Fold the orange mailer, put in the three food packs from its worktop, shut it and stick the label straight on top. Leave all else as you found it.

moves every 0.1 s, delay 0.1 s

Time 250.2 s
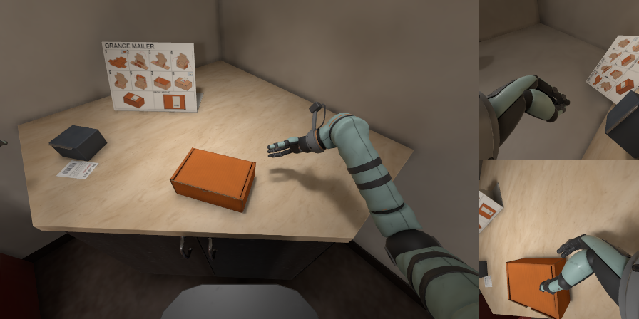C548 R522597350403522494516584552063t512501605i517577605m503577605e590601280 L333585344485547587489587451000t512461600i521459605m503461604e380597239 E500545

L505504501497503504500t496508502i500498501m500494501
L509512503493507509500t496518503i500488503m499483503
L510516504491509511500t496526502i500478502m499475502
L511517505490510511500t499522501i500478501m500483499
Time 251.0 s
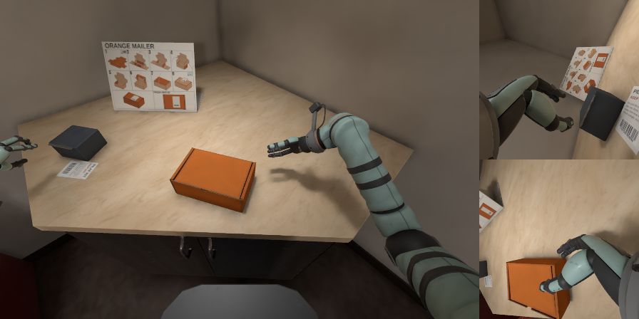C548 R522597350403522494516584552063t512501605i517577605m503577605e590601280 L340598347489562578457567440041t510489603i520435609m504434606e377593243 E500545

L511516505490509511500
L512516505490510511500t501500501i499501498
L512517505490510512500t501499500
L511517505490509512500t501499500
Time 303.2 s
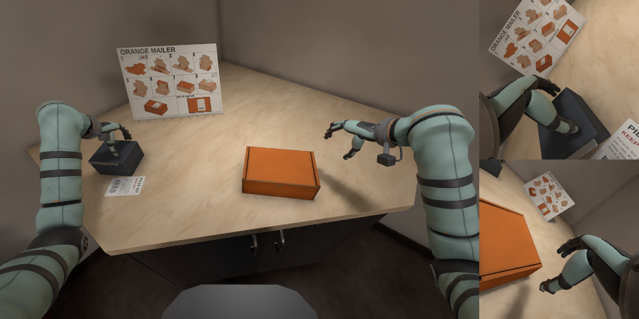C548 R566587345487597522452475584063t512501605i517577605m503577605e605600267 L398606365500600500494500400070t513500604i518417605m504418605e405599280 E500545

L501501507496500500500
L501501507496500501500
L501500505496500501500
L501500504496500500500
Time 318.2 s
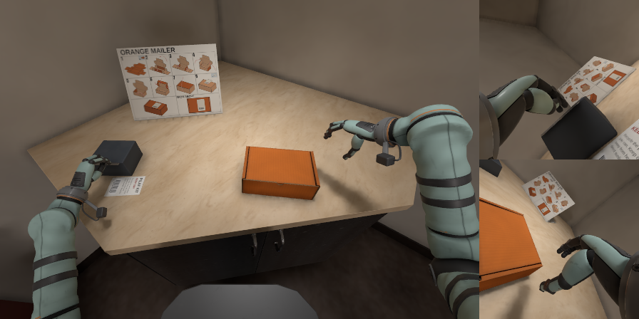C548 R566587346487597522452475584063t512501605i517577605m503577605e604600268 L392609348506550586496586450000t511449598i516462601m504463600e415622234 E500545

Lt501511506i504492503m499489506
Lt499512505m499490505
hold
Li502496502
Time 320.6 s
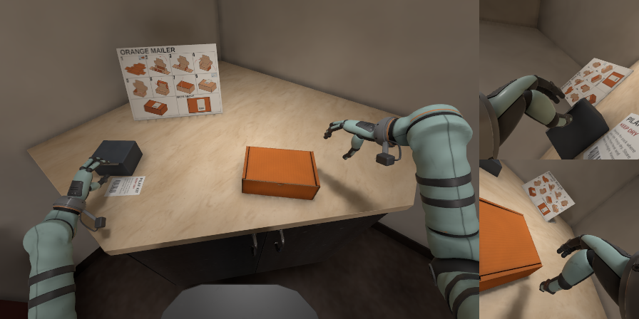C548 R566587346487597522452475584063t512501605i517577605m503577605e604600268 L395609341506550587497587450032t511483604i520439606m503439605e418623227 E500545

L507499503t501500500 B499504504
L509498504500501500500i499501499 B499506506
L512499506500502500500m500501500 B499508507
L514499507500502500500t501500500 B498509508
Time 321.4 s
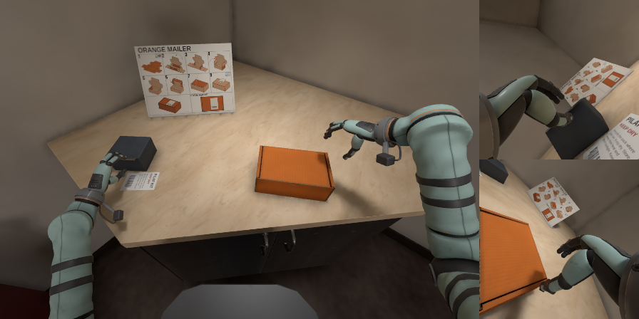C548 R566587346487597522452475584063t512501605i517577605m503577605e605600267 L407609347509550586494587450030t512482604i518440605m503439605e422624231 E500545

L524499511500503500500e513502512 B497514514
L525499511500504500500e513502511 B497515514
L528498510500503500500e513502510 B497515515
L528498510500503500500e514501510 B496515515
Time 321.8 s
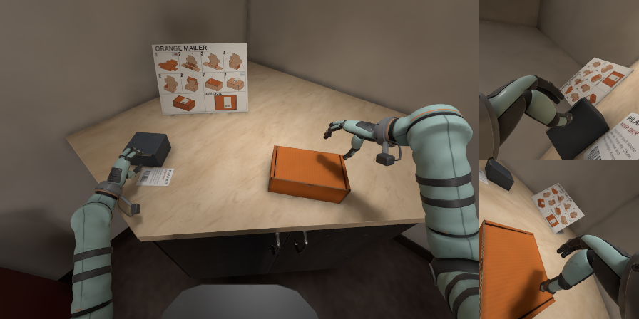C548 R566588346487597522452475584063t512501605i517577605m503577605e605600267 L419609352513550586492587451030t512482604i517440605m503439605e428625235 E500545

L528498509500503499500 B496516515
L528498508500503500500 B497516515
L527499509500503500500 B497515515
L525499510500503500500 B497514515
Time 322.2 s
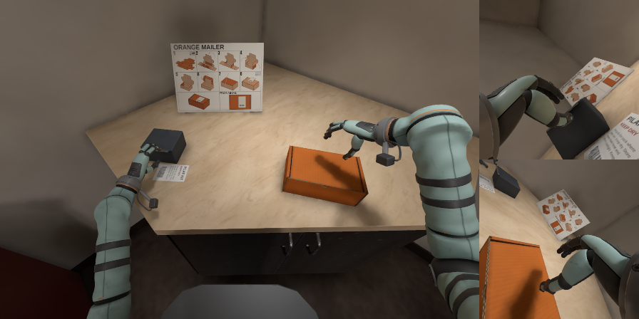C548 R566588346487597522452475584063t512501605i517577605m503577605e605600267 L431609357517550585490587451030t512482604i517440605m503439605e435625240 E500545

L525498508500503500500 B497514514
L524498506500503500500e514499508 B497513513
L522498505500503500500e514499508 B497512512
L520499504500502500500 B497511511
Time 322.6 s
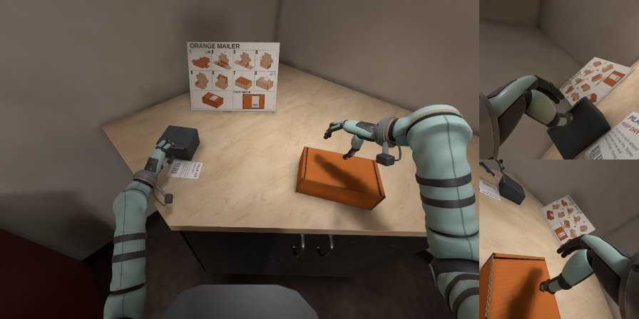C548 R566588346487597522452475584063t512501605i517577605m503577605e605600267 L443609360520550584488587451030t512482604i517440605m503439605e440625243 E500545

L517498504500502500500 B498510509
L515498504 B498508508
L512499503500501500500 B498507506
L509499501500501500500 B499505505
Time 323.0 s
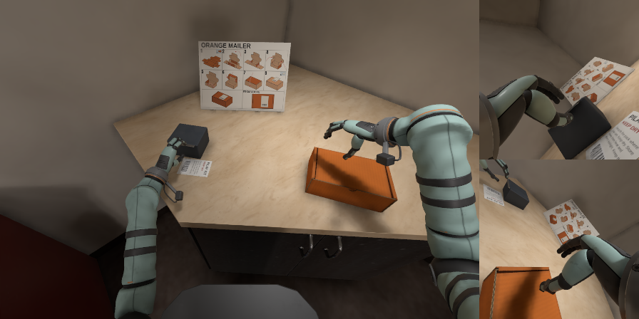C548 R566587346487597522452475584063t512501605i517577605m503577605e605600267 L450609363522550584487587452030t512482604i517440605m503439605e445624245 E500545

L506498500 B500503503
L503498500
hold
hold
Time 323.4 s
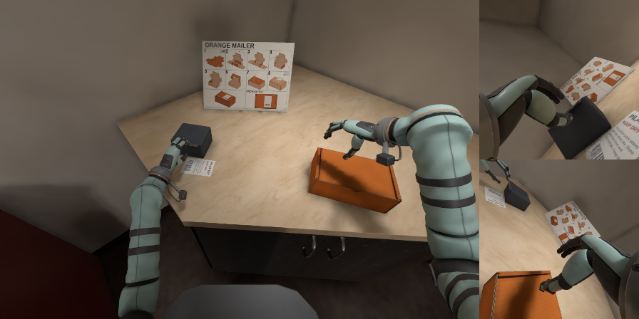C548 R566588346487597522452475584063t512501605i517577605m503577605e604600268 L452609363523550583487586452030t512482604i517440605m503439605e445624246 E500545

hold
hold
hold
R478502504496503504500t500503500i500497500m500497500 L503501502
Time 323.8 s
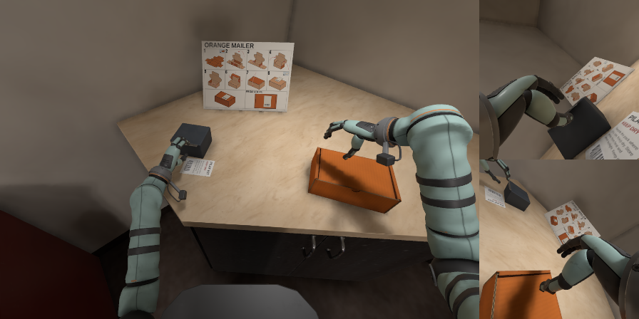C548 R566588346487597522452475584063t512501605i517577605m503577605e604600268 L452609363523550583486586452030t512482604i517440605m503439605e445624246 E500545

R458505509493506508500t500504500i500495500m500495500e480503520 L507503504e494500504
R452506512492508508500t500504500i500495500m500495500e474505523 L507504505500501500500e490500504
R451506511492508509500t500504500m500496500e472504522 L505504505e492500504
R451506510492507509500t500507500i500495500e470504520 L503502502
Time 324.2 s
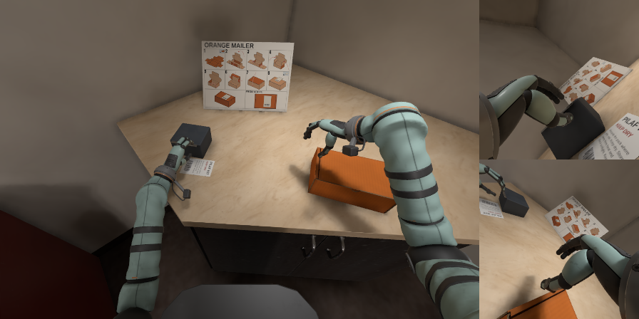C548 R549590350478597513463479590055t513505605i517572605m503573605e597601274 L455611365523550583486586452030t512482604i517440605m503439605e443624247 E500545

R451506510492507509500t500501500i501499500e468504519
R452506510492507509500t500507500i500495500m500497500e467503517
R453507510492507509500t500499500i500501500m500499500e466503515
R453507510492508509500
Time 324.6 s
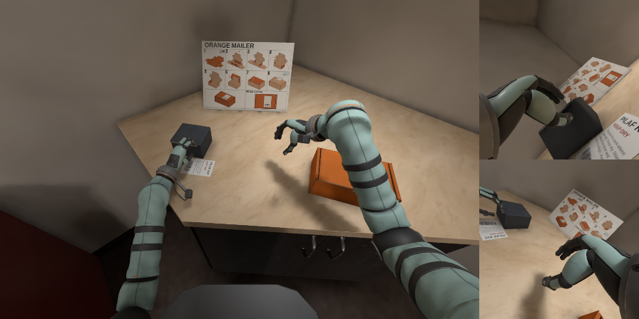C548 R525594355465593502476489597045t513511605i517568605m503570605e580602285 L456612365523550583486586452030t512482604i517440605m503439605e442624247 E500545

R452507510492508509500m500501500
R452507510493507509500
R453508510493507509500e471496510 L500498499
R455512509493507509500e484490512
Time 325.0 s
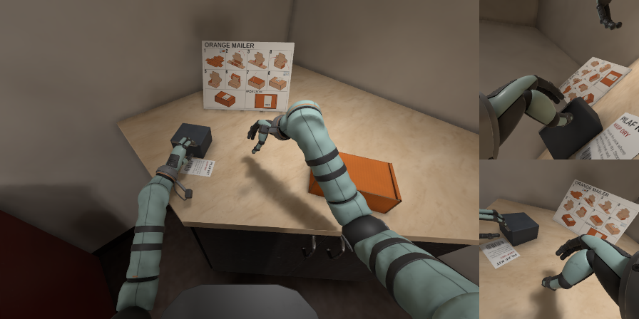C548 R506598359454589496487498599049t512508605i517570605m503570605e568602288 L456612365524550583486586452030t512482604i517440605m503439605e443624247 E500545

R458517509494506507500e489489511
R463521507497504504500e491490510
R467523505e493490509
R470526504e494490509
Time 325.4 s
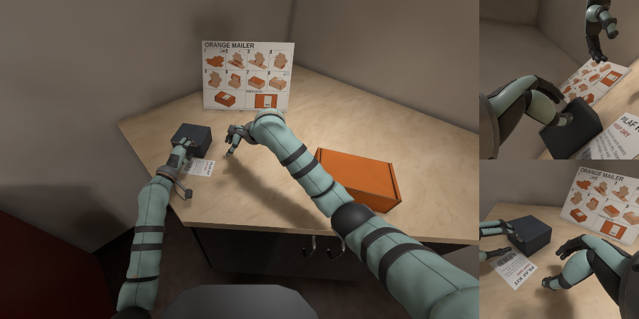C548 R487606362447584493494505600050t512508605i517570605m503570605e562597293 L456611365524550583486586452030t512482604i517440605m503439605e443624247 E500545

R472528504500500501500e493489509
R473529504e490488510
R476526504e484491506
R486516502e488497501
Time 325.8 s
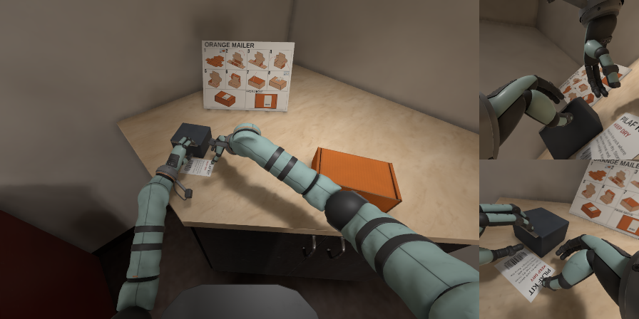C548 R474619364446584493494505600050t512508605i517570605m503570605e558592298 L456611365524550583486586452030t512482604i517440605m503439605e443624247 E500545

hold
hold
hold
hold
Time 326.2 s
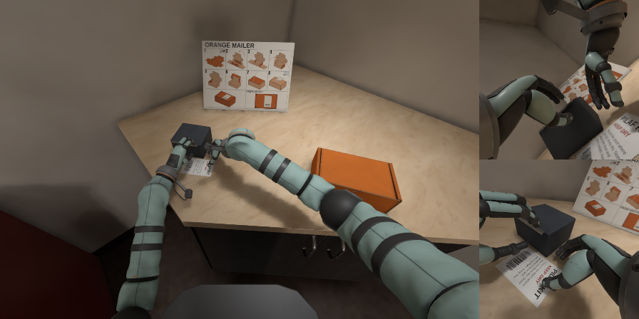C548 R471622365446584493494505600050t512508605i517570605m503570605e555592298 L456611365524550583486586452030t512482604i517440605m503439605e443624247 E500545

hold
hold
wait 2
R501498499 L501497499
hold
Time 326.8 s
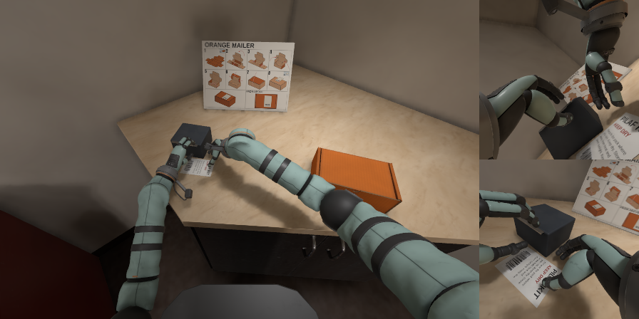C548 R471622365446584493494505600050t512508605i517570605m503570605e555592298 L456611365524550583486586452030t512482604i517440605m503439605e443624247 E500545

hold
hold
Rm500514500
Rm500517500
Rm500517499
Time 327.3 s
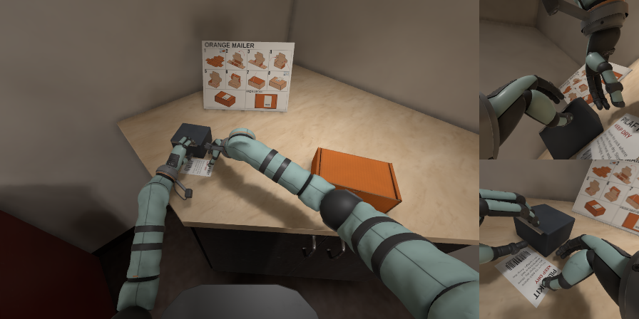C548 R471622365446584493494505600053t512508605i517570605m503578606e555592298 L456611365524550583486586452030t512482604i517440605m503439605e443624247 E500545

Rm501517497
Rm500517496
Rm500516494
Rm500516493
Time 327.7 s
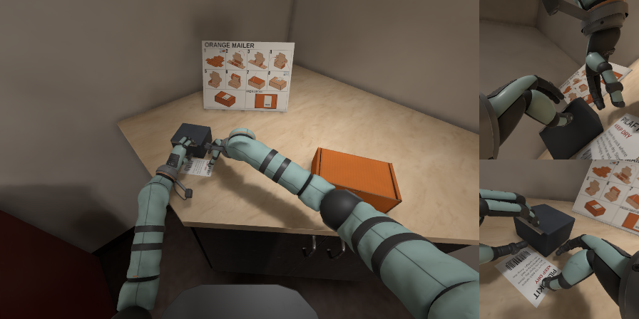C548 R471622365446584493494505600066t513508605i517570605m503602602e555592298 L456611365524550583486586452030t512482604i517440605m503439605e443624247 E500545

Rm500512494
Rm500508496
Rm500506497
Rm500505498
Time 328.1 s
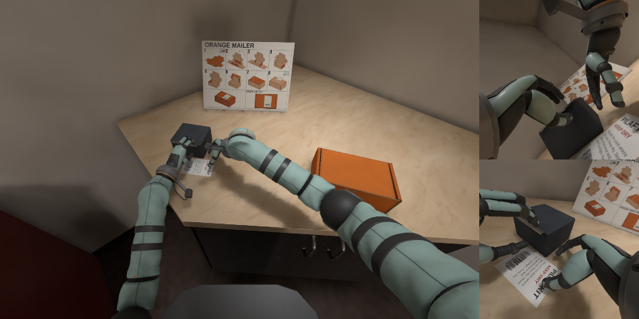C548 R471622365446584493494505600072t513508605i517570605m503615596e555592298 L456611365524550583486586452030t512482604i517440605m503439605e443624247 E500545

Rm500505498
R500499499m500504498 L501499500
R498503499500502500500m500504497 L502500505e490499506
R495508499500503500500 L503501510e484498511
R493510499499504500500 L502501510e486498511
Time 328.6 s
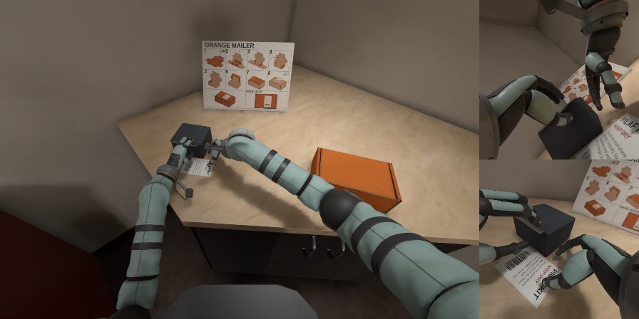C548 R471623365446584494496505600075t513508605i517570605m503621592e554592298 L456612367524550583486586452030t512482604i517440605m503439605e441624248 E500545

R494508499499504500500 L502500508e491498509
R497504499
L501498500
hold
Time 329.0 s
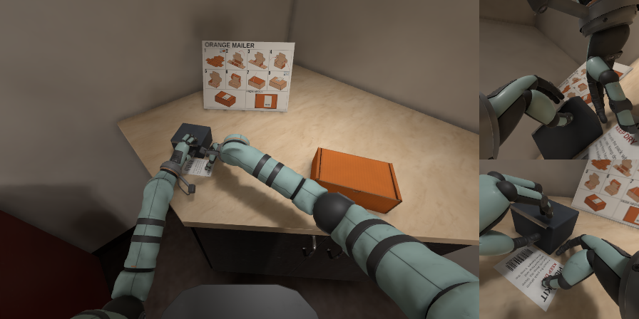C548 R469627365446584495500506600076t513508605i517570605m503623591e551593297 L457612370524550583486586452030t512482604i517440605m503439605e438623252 E500545

hold
R500498499 Lt500498500i500502500m500502500
Lt500496500i500504500m500505500
Li500504500
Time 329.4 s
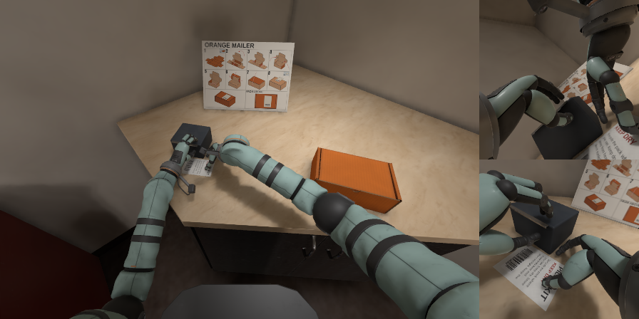C548 R468627365445584495500506600076t513508605i517570605m503623591e551593297 L457612370524550583486586452029t512482604i517440605m503440605e437623252 E500545

Lt500496500i500504500m500505500
Lt500497500i500504500m500505500
Lt500497500i500504500m500505500
Lt500497500i500504500m500505500
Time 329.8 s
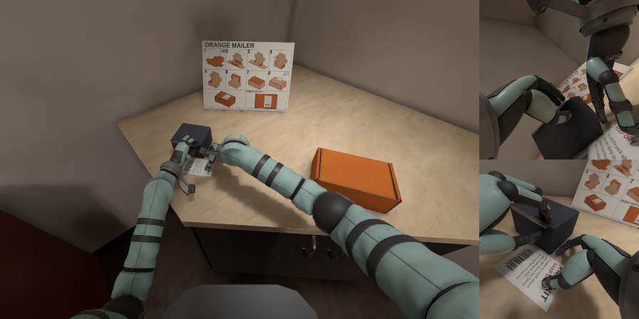C548 R468627365446584495500506600076t513508605i517570605m503623591e551593297 L457612370524550583486586452019t512478604i517445605m503446605e437623252 E500545

Lt500497500i500504500m500505500
Lt500496500i500504500m500501500
Lt500496500i500505500m500500499
Lt500496500i500503500m500499499
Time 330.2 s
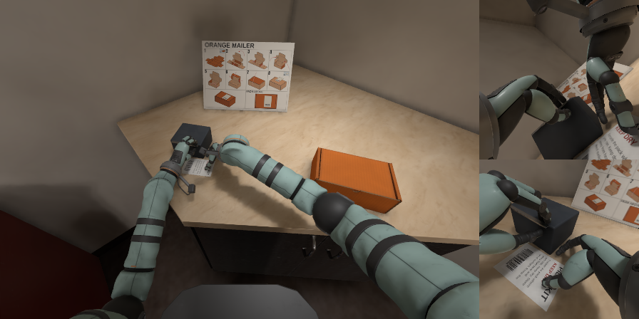C548 R468627365446584495500506600076t513508605i517570605m503623591e551593297 L457612370524550583486587452012t513474604i517450605m503450606e437623252 E500545

Lt500496500i500499500
Lt500496500i500499499
Lt500496500
Lt500496500
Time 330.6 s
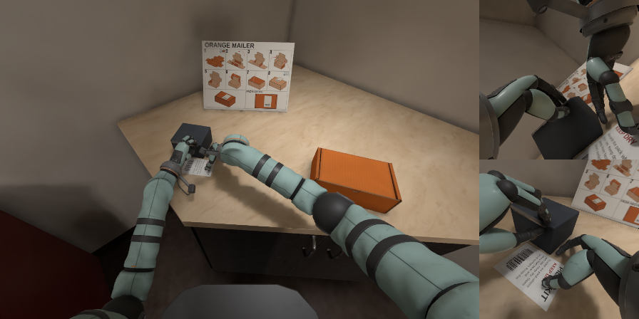C548 R468627365446584495500506600076t513508605i517570605m503623591e551593297 L457612370524550583486586452007t513469604i518450606m503449605e437623252 E500545

Lt500496500
Lt500496500i500499500
Lt500494498i500504499m500502500
hold
Lt501493497i500506499m500503499
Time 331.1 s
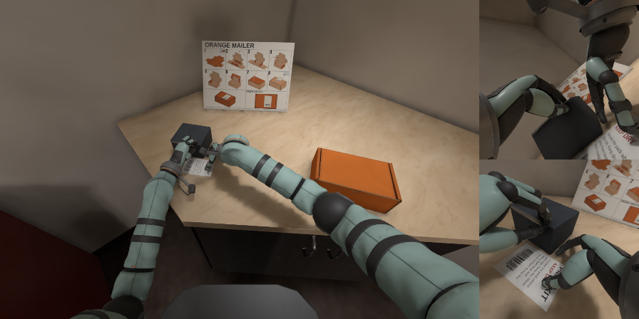C548 R468627365446584495500506600076t513508605i517570605m503623591e551593297 L457612370524550583486586452003t513465604i518450605m503449605e437623252 E500545

Lt501492497m500503499
Lt501491497m500504499
Lt501490497i499506498
Lt501489495i499507497m500504498
Lt501487495i500508497m500505498
hold
L500498498t502485494i500508497m501506498
L500497497
L500497496t502483493i499510497m500507497e495500499
L500496495e493500498
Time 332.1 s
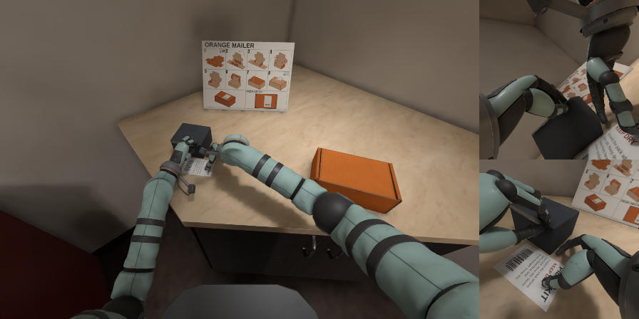C548 R468627365446584495500506600076t513508605i517570605m503623591e551593297 L457612370524550583486587452001t513465604i518452605m504450605e437623251 E500545

L500495494t502482492i499511496e498500498
L499495493t502481491i499512495m501508496e501501498
Lt502479490e501501498
hold
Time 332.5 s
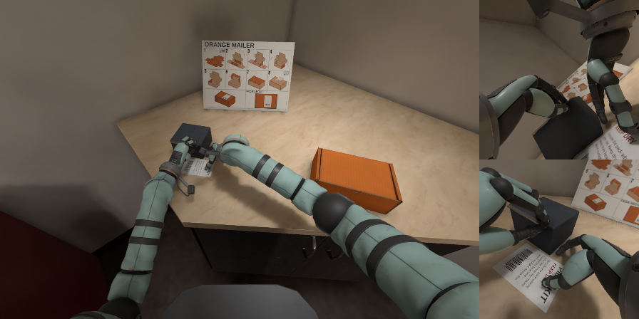C548 R468627365446584495500506600076t513508605i517570605m503623591e551593296 L457612369523550583486586452000t513465604i518453605m503451605e436623250 E500545

Lt503477488i499512494m500508496
hold
Lt503475487i498513494
hold
Lt504473486i498514494m501509496
